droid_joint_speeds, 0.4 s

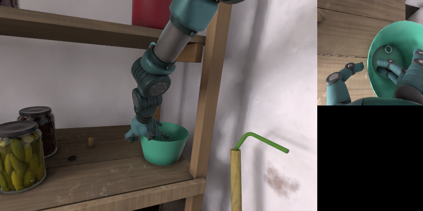R joints -63 76 70 16 3 95, 467 677 96, 47 32 -83, 75 -63 18, 29, tips 0 -24 128, 35 100 131, 12 23 130, -12 23 130, -35 101 130. Camera -93 353 406, 88 41 -25, 43 -90 7

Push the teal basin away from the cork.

[-0.01, -0.07, 0.04, 0.01, 0.03, 0.00, 0.73, 0.000, -0.008, -0.001, 0.000, 0.000, 0.000, 0.000, 0.007, 0.000, 0.000, 0.007, 0.001, 0.000, 0.000, 0.000]
